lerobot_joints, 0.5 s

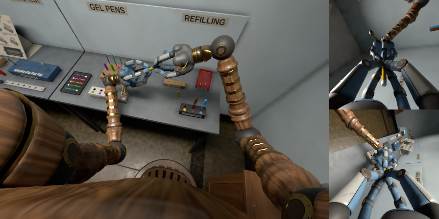R joints 22 36 -49 121 72 -84 42, 560 151 322, 0 87 -49, 91 20 36, 6, tips 0 -12 179, 12 0 179, 1 13 179, -13 0 179. L joints 27 8 -4 98 125 -100 -38, 559 203 292, 3 -87 48, -45 -45 -78, 7, tips 0 13 179, 13 -1 179, -1 -14 179, -13 1 180. Torso joints 365. Camera 100 15 771, 47 10 -88, 22 -98 0
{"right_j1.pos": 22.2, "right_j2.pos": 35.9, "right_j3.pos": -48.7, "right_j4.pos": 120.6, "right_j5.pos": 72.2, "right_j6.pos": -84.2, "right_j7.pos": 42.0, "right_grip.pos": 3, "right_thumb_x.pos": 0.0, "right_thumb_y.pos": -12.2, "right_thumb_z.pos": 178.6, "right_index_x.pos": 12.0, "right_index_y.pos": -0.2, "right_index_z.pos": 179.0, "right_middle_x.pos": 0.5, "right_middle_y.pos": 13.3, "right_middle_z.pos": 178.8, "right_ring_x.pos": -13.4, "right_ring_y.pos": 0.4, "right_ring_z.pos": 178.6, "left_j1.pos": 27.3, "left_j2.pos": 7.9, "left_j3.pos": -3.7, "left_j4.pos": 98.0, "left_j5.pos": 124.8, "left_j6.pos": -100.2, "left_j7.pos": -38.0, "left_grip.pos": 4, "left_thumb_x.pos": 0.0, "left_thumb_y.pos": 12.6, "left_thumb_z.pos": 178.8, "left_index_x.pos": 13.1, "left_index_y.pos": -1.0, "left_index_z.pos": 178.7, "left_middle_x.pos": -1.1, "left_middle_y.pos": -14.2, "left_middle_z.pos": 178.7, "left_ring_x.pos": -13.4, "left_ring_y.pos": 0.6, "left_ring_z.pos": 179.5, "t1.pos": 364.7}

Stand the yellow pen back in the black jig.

{"right_j1.pos": 18.6, "right_j2.pos": 33.6, "right_j3.pos": -43.9, "right_j4.pos": 120.6, "right_j5.pos": 70.7, "right_j6.pos": -87.0, "right_j7.pos": 92.7, "right_grip.pos": 0, "right_thumb_x.pos": 0.0, "right_thumb_y.pos": -8.2, "right_thumb_z.pos": 176.6, "right_index_x.pos": 5.8, "right_index_y.pos": 1.6, "right_index_z.pos": 175.8, "right_middle_x.pos": -2.3, "right_middle_y.pos": 7.1, "right_middle_z.pos": 175.7, "right_ring_x.pos": -6.7, "right_ring_y.pos": -1.9, "right_ring_z.pos": 174.9, "left_j1.pos": 24.3, "left_j2.pos": 7.8, "left_j3.pos": -1.1, "left_j4.pos": 96.9, "left_j5.pos": 126.0, "left_j6.pos": -100.3, "left_j7.pos": -90.9, "left_grip.pos": 0, "left_thumb_x.pos": 0.0, "left_thumb_y.pos": 4.4, "left_thumb_z.pos": 173.7, "left_index_x.pos": 2.1, "left_index_y.pos": 1.5, "left_index_z.pos": 173.4, "left_middle_x.pos": 0.2, "left_middle_y.pos": -1.7, "left_middle_z.pos": 172.5, "left_ring_x.pos": -0.6, "left_ring_y.pos": -2.3, "left_ring_z.pos": 172.6, "t1.pos": 364.8}
